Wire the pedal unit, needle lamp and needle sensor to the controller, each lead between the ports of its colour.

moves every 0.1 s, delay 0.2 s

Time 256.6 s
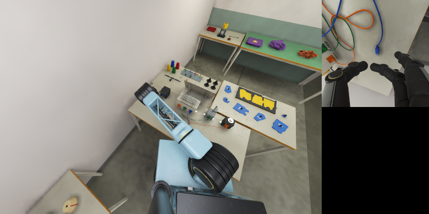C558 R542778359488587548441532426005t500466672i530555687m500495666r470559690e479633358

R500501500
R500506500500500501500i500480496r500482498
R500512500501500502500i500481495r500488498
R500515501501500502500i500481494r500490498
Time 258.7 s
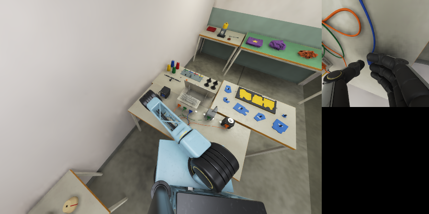C558 R542795360483585550439531427014t500457676i530487660m500494665r470497675e483650359

Ri500497494r500495495
Ri500498494r500496495
Ri500498494r500496495
Ri500498494r500497495
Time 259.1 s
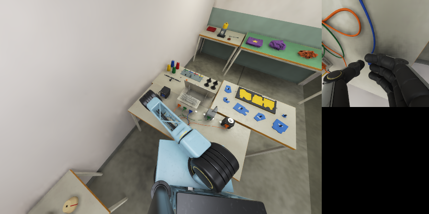C558 R542795360483585550439531427014t500457676i530484654m500494665r470491669e483650359

Rr500497495
Rr500497495
Rr500497495
Rr500497495
Rr500497495
R501502501r500497494
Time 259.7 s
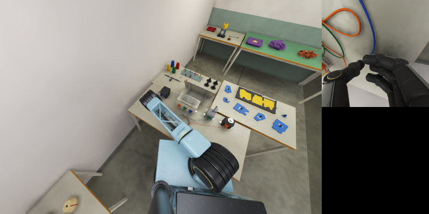C558 R542795360483585550439531427014t500457676i530482647m500494665r470484659e483650359

R502506502500499500500r500498494
R502509502r500498495
R501511500r500498494
R501510499r500498494
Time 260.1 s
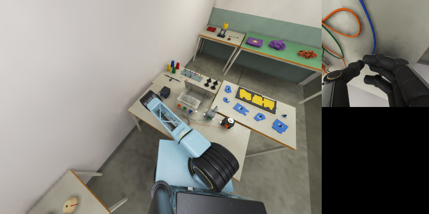C558 R542797360483585550440531426014t500457676i530482647m500494665r470481652e484652359

R500508500r500498494
R500504500r500499494
Ri500501502r500499494
Ri500503505r500499494
